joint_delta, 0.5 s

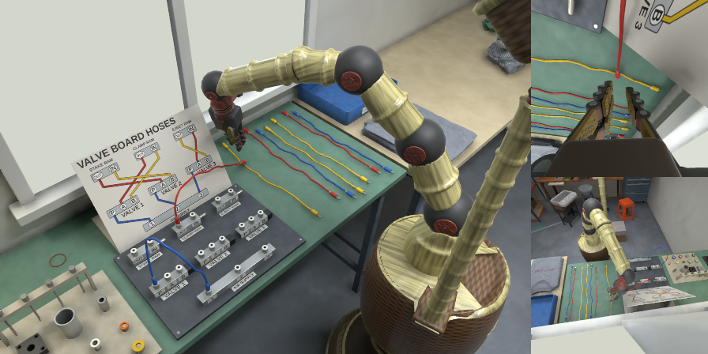R joints -7 32 7 77 -20 65 -80, 723 -7 131, 4 -31 -95, 100 9 1, 22. Torso joints 71. Base. Camera 22 892 1049, 39 -61 -69, -84 -54 -1

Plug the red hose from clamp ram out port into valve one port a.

R528516524513535448499500 B500500500
